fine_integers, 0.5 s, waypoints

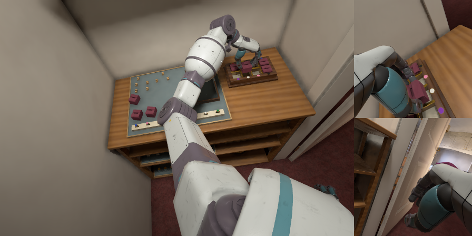R 428 -70 623, 56 12 -82, 83 -17 53, 30, tips 21 33 154, 30 83 155, 6 83 154. L 809 421 907, 2 -4 -100, -58 82 -5, 40, tips 21 -26 153, 29 -86 155, 5 -86 155. Base. Camera 61 249 1604, 38 40 -83, 51 -84 -18
42845,-6972,62327,20753,18110,7565,2973,2102,3305,15374,2968,8349,15502,593,8286,15426,80856,42085,90704,-9477,29877,-723,3999,2136,-2587,15340,2929,-8632,15473,517,-8618,15451,0,0,0

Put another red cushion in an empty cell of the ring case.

42821,-6966,62349,20747,18123,7587,2969,2088,3310,15376,2967,8314,15458,593,8301,15433,81475,41313,89468,-9317,29928,-694,2525,2251,-4420,15006,2910,-7512,15238,554,-7917,15255,10,-3,0
